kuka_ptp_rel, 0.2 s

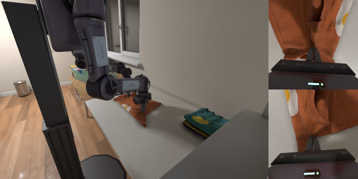R joints -3 9 -22 86 -26 -76 -41, 392 -111 845, 4 0 -100, 100 0 4, 4. L joints 8 15 -25 79 -51 -70 -16, 421 134 850, 5 0 -100, -100 0 -5, 4. Torso joints 939. Base. Camera -58 -679 1305, 51 77 -39, 83 -56 -1

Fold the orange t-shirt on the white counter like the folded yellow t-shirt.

R: PTP_REL {A1 -1.05, A2 0.99, A3 -0.65, A4 2.70, A5 0.41, A6 -0.28, A7 0.68}
R: GRIP(4.7)
L: PTP_REL {A1 -1.32, A2 0.73, A3 0.25, A4 3.09, A5 -0.31, A6 -0.53, A7 0.84}
L: GRIP(4.4)
